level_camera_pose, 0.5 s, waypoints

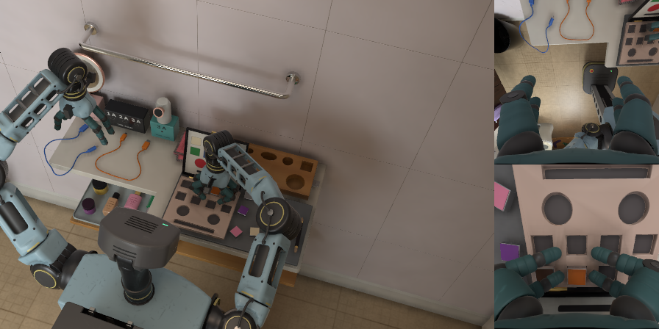R -18 1503 947, -6 98 -19, -96 0 28, 34, tips 19 -25 110, 19 25 110, -19 24 109, -19 -25 109. L -354 1204 963, 0 100 0, 95 0 -32, 112, tips 19 66 131, 19 -66 131, -19 -66 131, -19 66 131. Base. Camera 1525, 5 81 58, 100 -6 0
R495876487494598481404500528034t500500500i500500500m500500500r500500500 L412801491500600500595500468112t500500500i500500500m500500500r500500500 B500500500

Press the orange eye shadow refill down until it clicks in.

R496873488493597476404500528013t500510499i500491499m500491500r500509500 L411801491
